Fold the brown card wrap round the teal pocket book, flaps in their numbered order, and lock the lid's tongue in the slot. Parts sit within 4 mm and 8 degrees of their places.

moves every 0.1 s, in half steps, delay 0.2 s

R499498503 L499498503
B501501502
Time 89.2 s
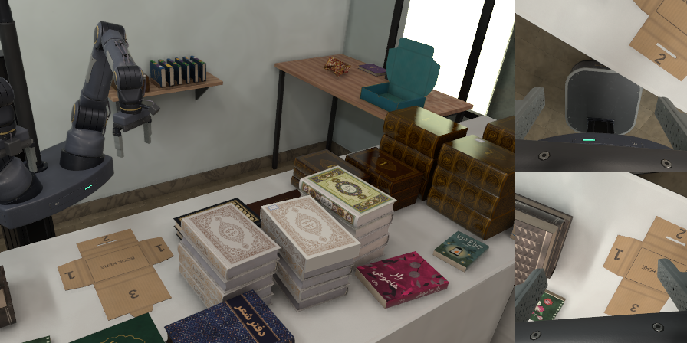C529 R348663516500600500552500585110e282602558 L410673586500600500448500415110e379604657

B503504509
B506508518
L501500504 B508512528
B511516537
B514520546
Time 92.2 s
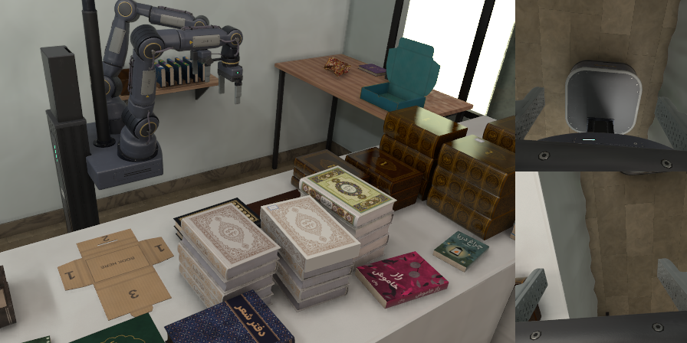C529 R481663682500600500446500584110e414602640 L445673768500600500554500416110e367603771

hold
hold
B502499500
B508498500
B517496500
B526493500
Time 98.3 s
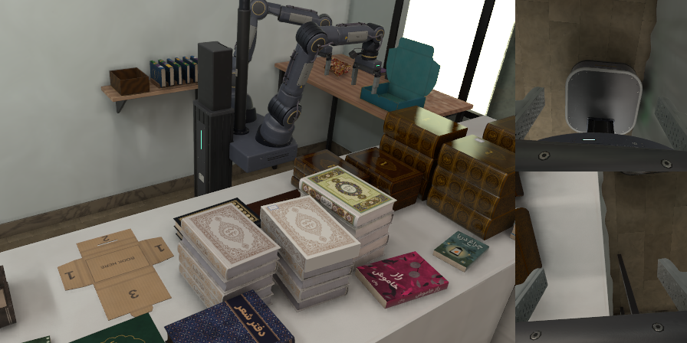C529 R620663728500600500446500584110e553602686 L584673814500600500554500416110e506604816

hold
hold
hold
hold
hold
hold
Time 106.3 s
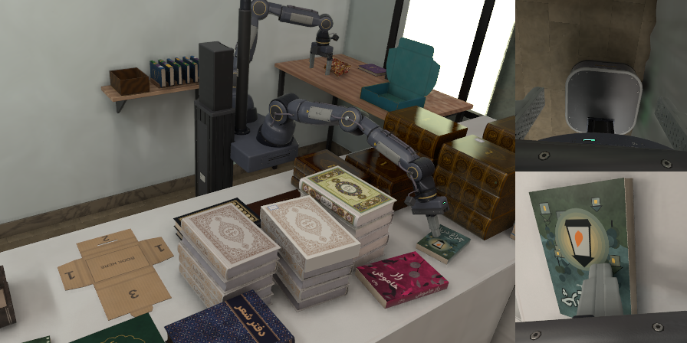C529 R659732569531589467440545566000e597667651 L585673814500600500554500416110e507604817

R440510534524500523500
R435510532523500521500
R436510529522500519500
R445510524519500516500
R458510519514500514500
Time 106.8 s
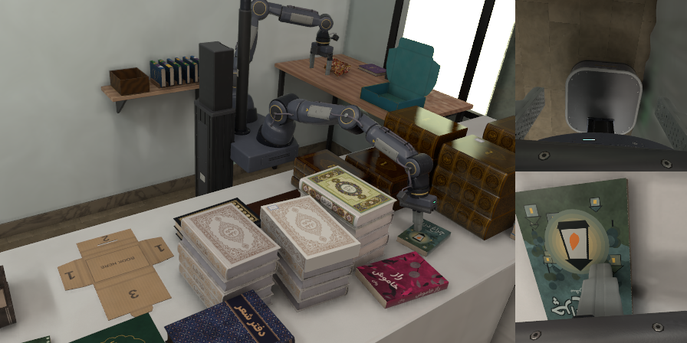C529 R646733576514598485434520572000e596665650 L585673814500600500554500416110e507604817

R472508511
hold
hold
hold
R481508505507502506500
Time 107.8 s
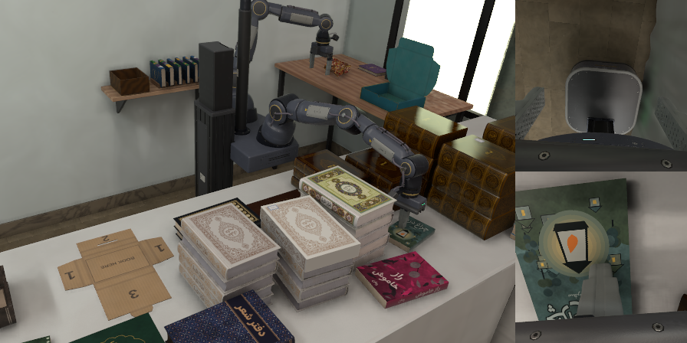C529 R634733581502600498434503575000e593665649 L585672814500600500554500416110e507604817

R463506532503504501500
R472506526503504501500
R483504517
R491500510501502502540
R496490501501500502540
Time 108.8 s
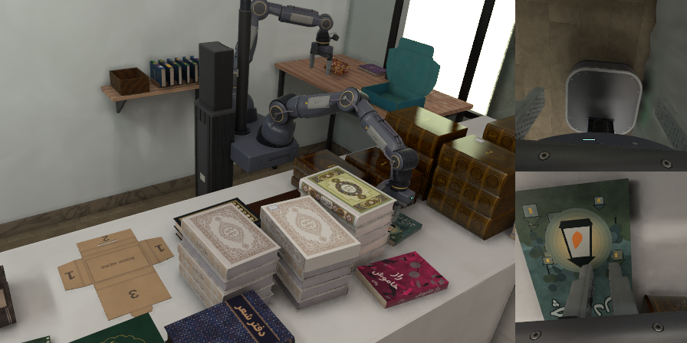C529 R626730587501600500436501577022e594650655 L585672814500600500554500416110e507604817

R514492486497496497540
R509492490499498496540
R505494496499498498537
hold
hold
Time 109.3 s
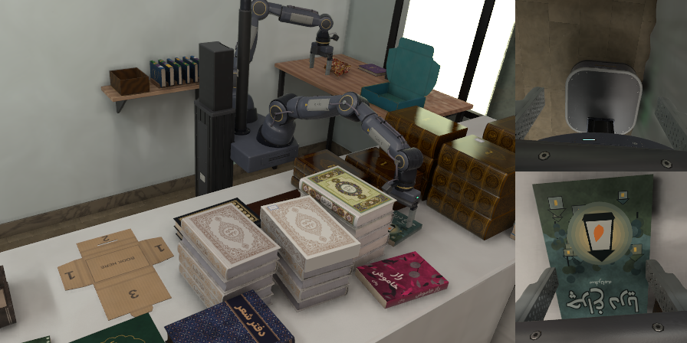C529 R630729583503600498434503575094e593654653 L585672814500600500554500416110e507604817

hold
R493510498497502499500
R490520497497504497500
R491522499497504497500
R497516499
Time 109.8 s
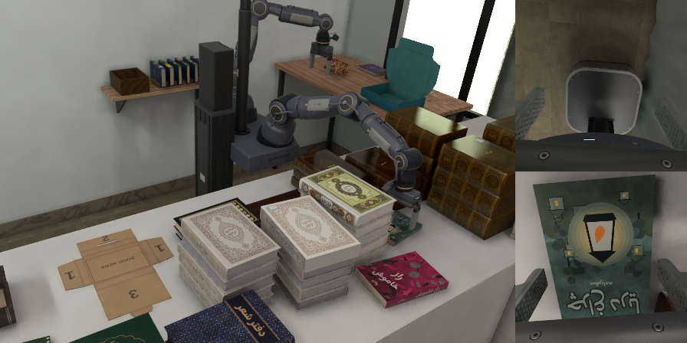C529 R630730583503600497434504575109e594654653 L585672814500600500554500416110e507604817

R501510497
R502502495
R502498495
R504498494501500502500
R505502492506500504500
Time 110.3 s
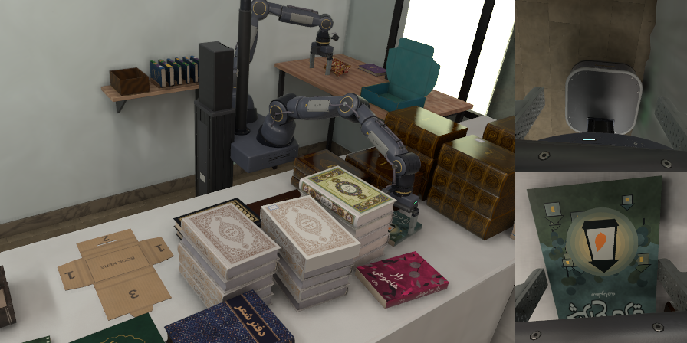C529 R630734582504600496435505576110e594655653 L585672814500600500554500416110e507604817

R505508492510500509500
R502508493
R499508498503500501500
hold
R498508501500500500500
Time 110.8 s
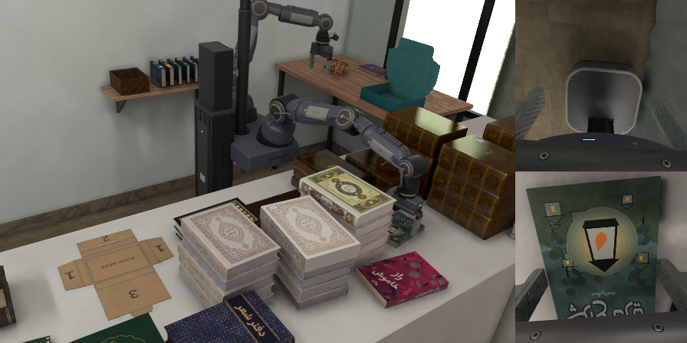C529 R631733580500600500435500576109e592666647 L585672814500600500554500416110e507604817

hold
hold
R496508501498500505500
R495506504496500512500
R495510504494500513500
R495512504495500510500
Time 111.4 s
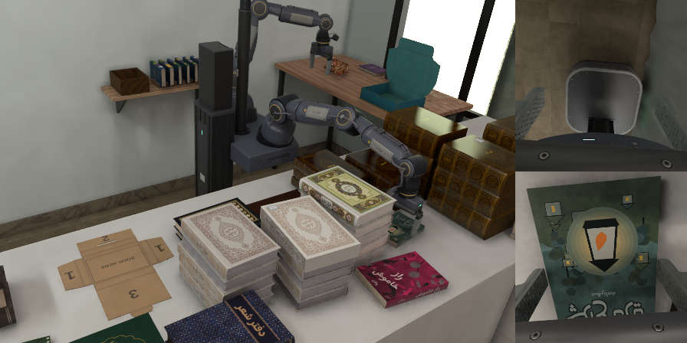C529 R631733580498600499435500576109e592666647 L585673814500600500554500416110e507604817

R493514505498500505500
hold
R493512505501500502500
R493510505500500500500
hold
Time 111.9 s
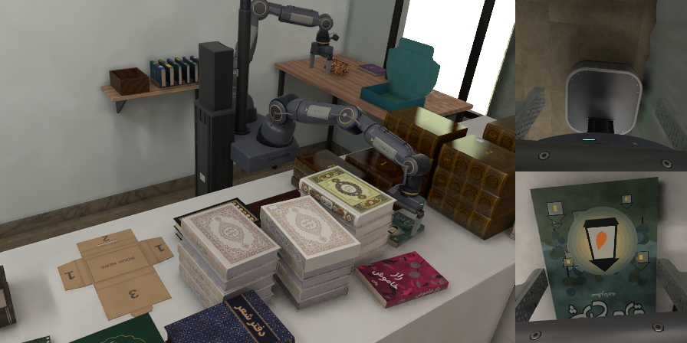C529 R631733580493600494435500576109e594665649 L585673814500600500554500416110e507604817

R493510505
hold
hold
R496504501499500498500
R499502498497500497500
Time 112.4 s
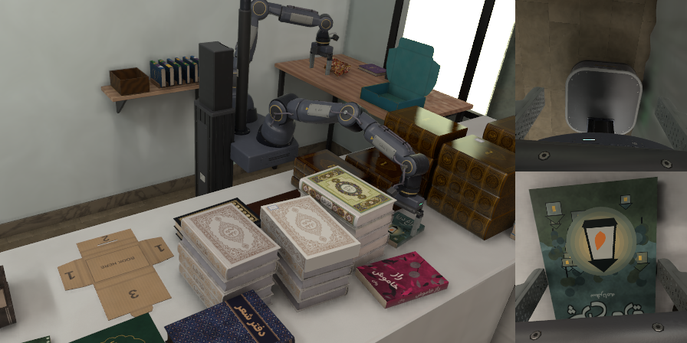C529 R631733580494600493435501576109e595663651 L585673814500600500554500416110e507604817

R501500497
R501500497
R500504496
R500508496503500501500
R500508496503500503500
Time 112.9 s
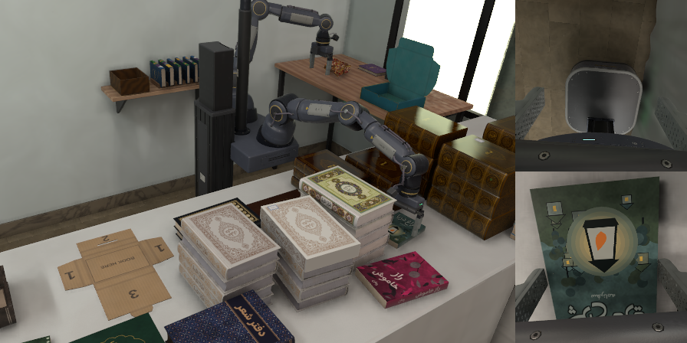C529 R632734580496600492435504576109e595662651 L585672814500600500554500416110e507604817

R501508497
hold
hold
hold
R493510505504500499500
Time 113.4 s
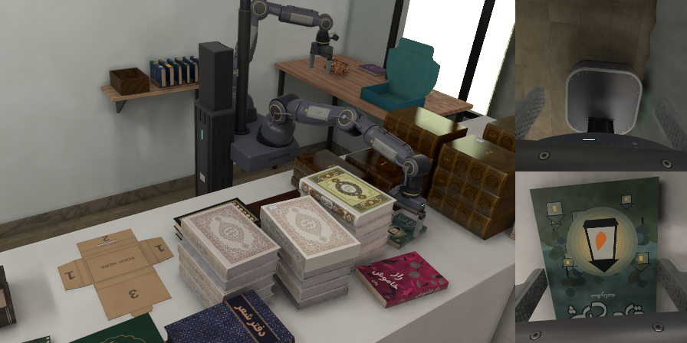C529 R633734578495600492435503576109e594667649 L585673814500600500554500416110e507604817

R488510509507500497500
R484510515509500495500
R481508518509500496500
R482506520509500496500
R484500515
R487492511504500500500
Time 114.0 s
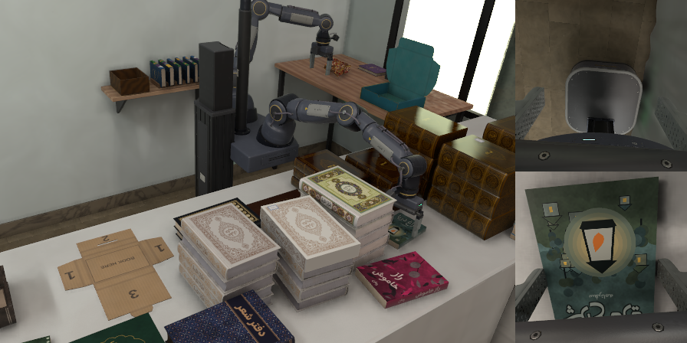C529 R632734580500600495435504576110e594661650 L585672814500600500554500416110e507604816

R490486508
R495486504500500500500
hold
hold
R498498501
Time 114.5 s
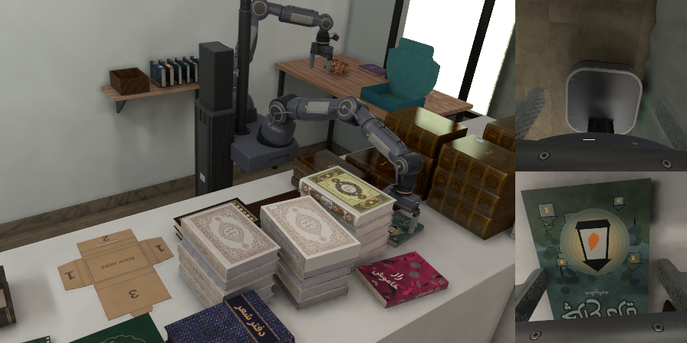C529 R630732582502600498435503576109e593657651 L585672814500600500554500416110e507604817

R498498501500500500496
R501496497
R504496494
R502496495500500500510
hold
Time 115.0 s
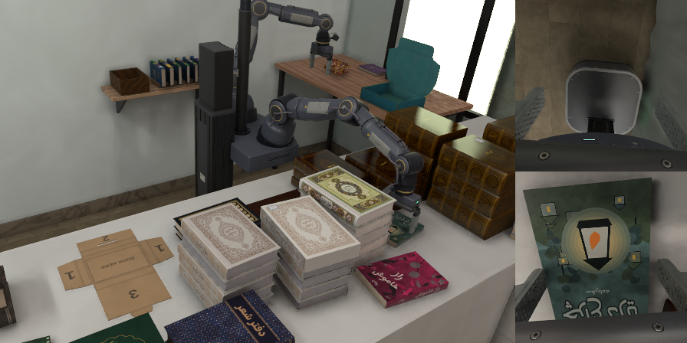C529 R630732581501600498435503576108e593658651 L585672814500600500554500416110e507604817

hold
hold
R498498501
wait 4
R498504501499500496500
R498510501496500495500e509492512
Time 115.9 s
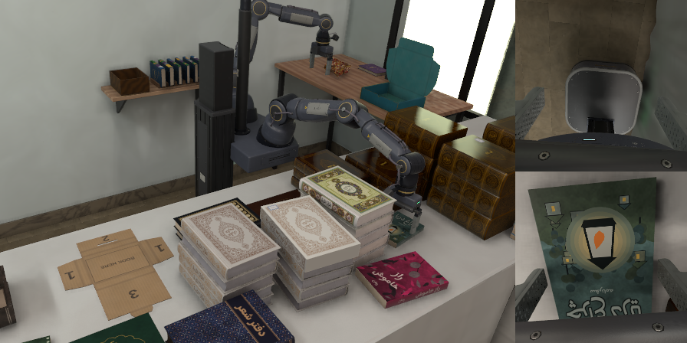C529 R631732581501600498435503576110e593659650 L585672814500600500554500416110e507604817

R498508501
R501500497
R502498495
R502500495
R505504492503500503500
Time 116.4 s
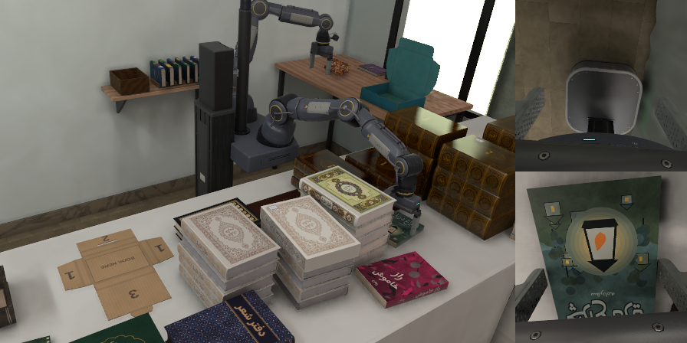C529 R631733580503600496435505576110e594658651 L585672814500600500554500416110e507604817

R503508492507500506500
R500506496506500504500
hold
hold
hold
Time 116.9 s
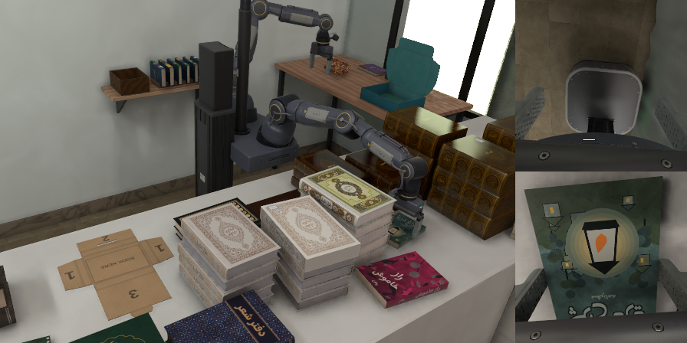C529 R632734579500600500435500576110e592668646 L585672814500600500554500416110e507604817

R498500501500500500490
R498498501500500500490
R498498501500500500490
hold
hold
R498498501
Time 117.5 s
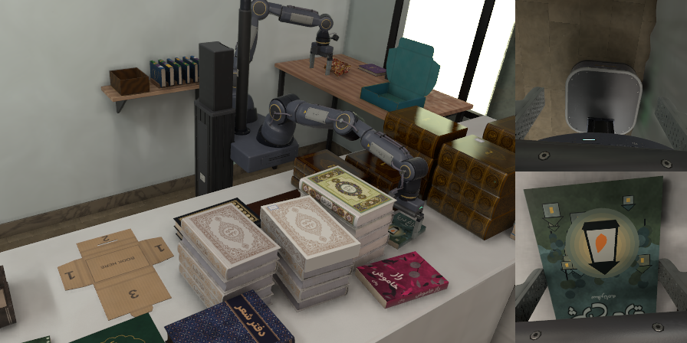C529 R632735579500600500435500576110e591669646 L585673814500600500554500416110e507604817

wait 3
R498496501
R498488501
R499476503499500498500
R501456502497500497500
R503440503497500497500
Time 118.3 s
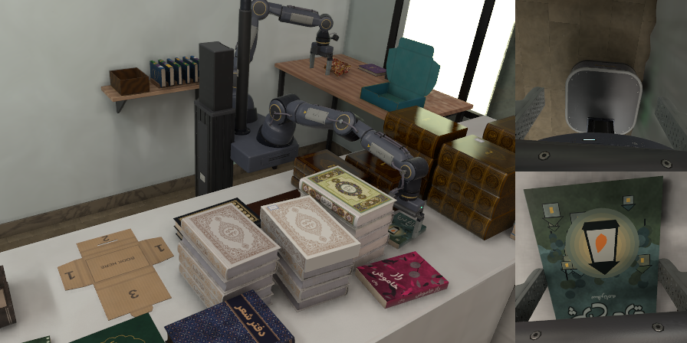C529 R632734579500600500435500576109e591670645 L585672814500600500554500416110e507604817

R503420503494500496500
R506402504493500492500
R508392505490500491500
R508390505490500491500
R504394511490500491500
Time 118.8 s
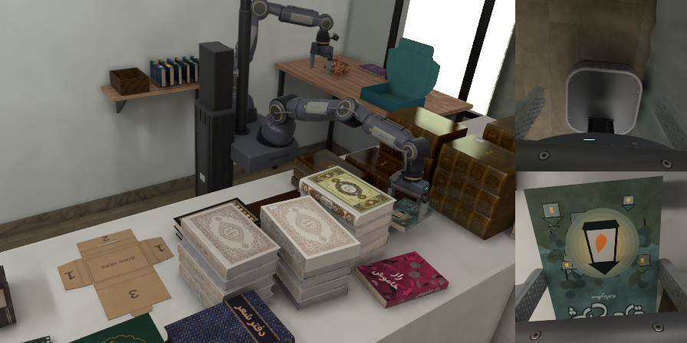C529 R634715579505600495435507576109e591658649 L585672814500600500554500416110e507604817

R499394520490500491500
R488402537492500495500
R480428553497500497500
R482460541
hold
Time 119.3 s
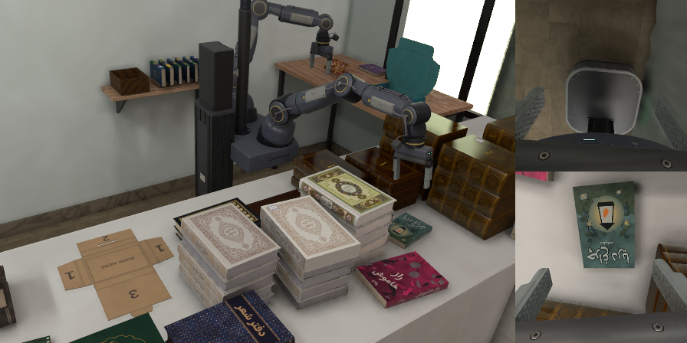C529 R634689585511598487436517575100e589638659 L585672814500600500554500416110e507604817

hold
R502522493503500501510
R505546485503500503500
R510578477504502505500
R513598472507502506500
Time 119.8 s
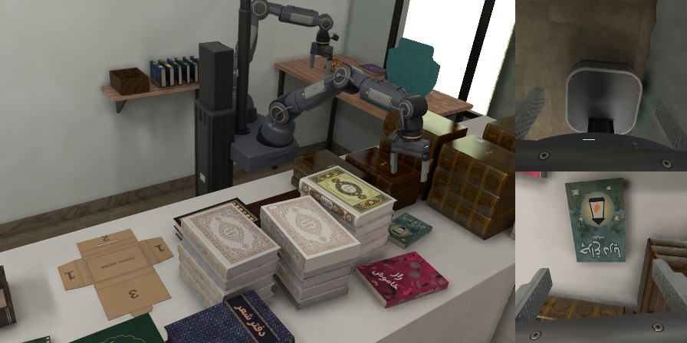C529 R633688588511599487436517575100e588632664 L585672814500600500554500416110e507604817

R510608475507500506500
R505606481507500506500
R502606489506500504500
R499604492508500503500
R497586497506500504500
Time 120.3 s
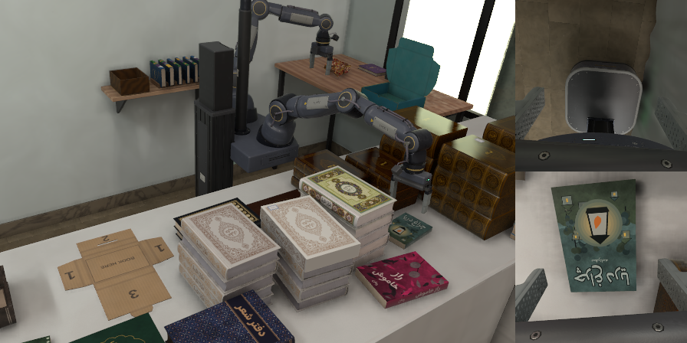C529 R636715582505600493436508576110e592651653 L585672814500600500554500416110e507604817

R495564498504500505500
R496540501
R496526501503500501500
R493510503
R487506505
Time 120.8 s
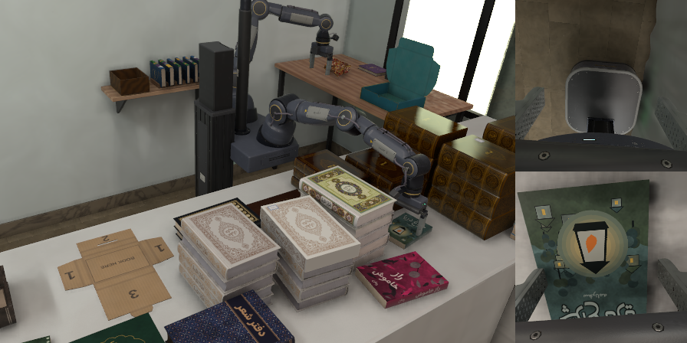C529 R636734581502600498435503576110e593666648 L585672814500600500554500416110e507604817

R472506511
R461504515
R462504517
R473504513
R484500508500500500500
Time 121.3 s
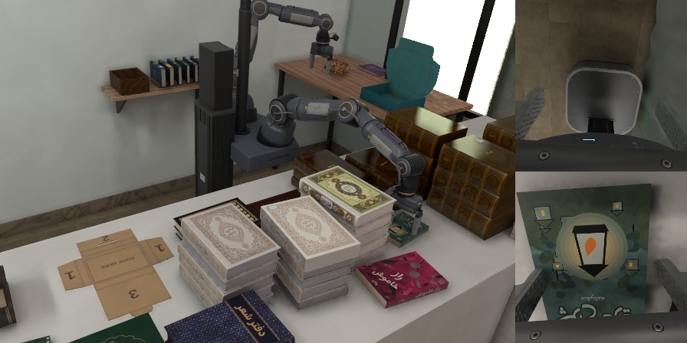C529 R632734582503600497435504576110e593659651 L585673814500600500554500416110e507604817

R489496504497500499500
R494494502
hold
hold
hold
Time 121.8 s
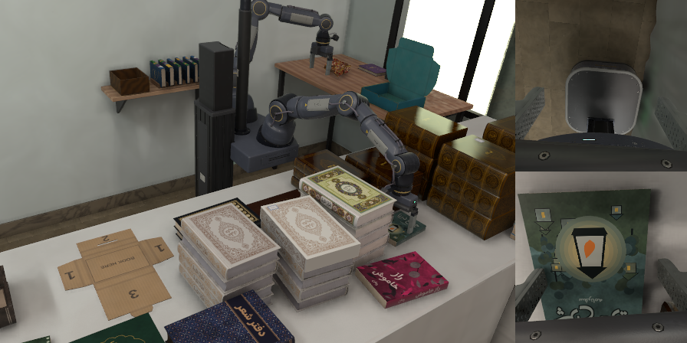C529 R629734583504600496435506576110e593653653 L585673814500600500554500416110e507604817

R507496497500506500500
R515496494500510500500
R515498494500508500500
R508498493
R502498495
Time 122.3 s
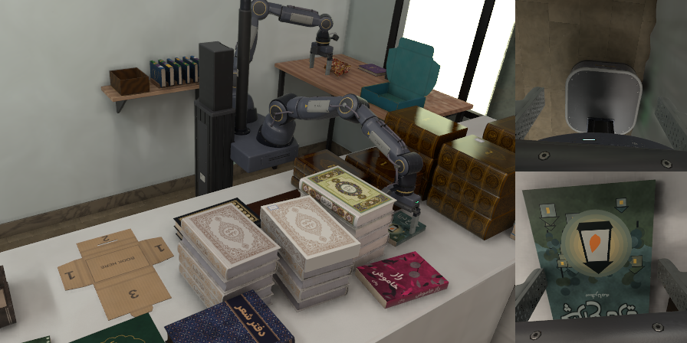C529 R632733583503600496439505579110e594655652 L585672814500600500554500416110e507604817

R503500492
R505502492505500502500
R504508494508500505500
R500512496
R499512498503500501500
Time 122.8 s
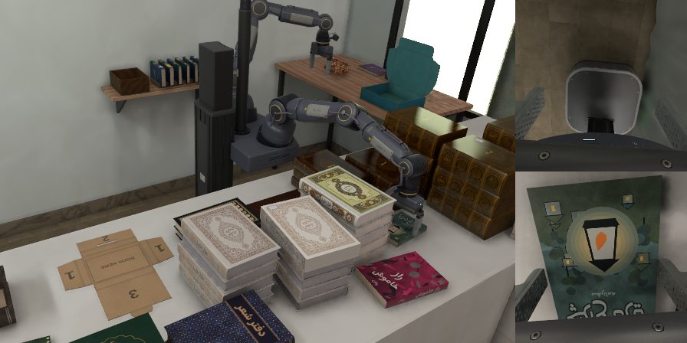C529 R633734581501600498439502579110e593662649 L585672814500600500554500416110e507604817

hold
R498504501
R498502501
hold
R498500501500500500490
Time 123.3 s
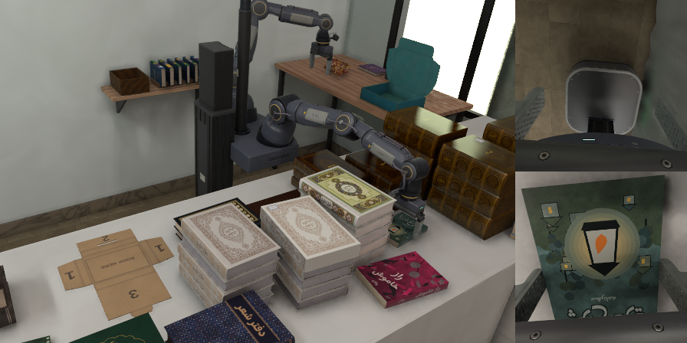C529 R634735580500600500439500579110e591670646 L585672814500600500554500416110e507604817

hold
hold
hold
hold
hold
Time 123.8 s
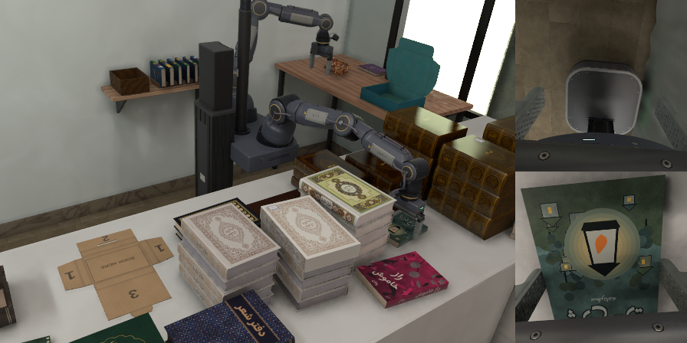C529 R634736580500600500439500579110e591670646 L585672814500600500554500416110e507604817

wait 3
R498496501
R498490501499500498500
R497476499
R499460498497500497500
R499450498495500498500
R498450501497500497500
R497466499497500497500
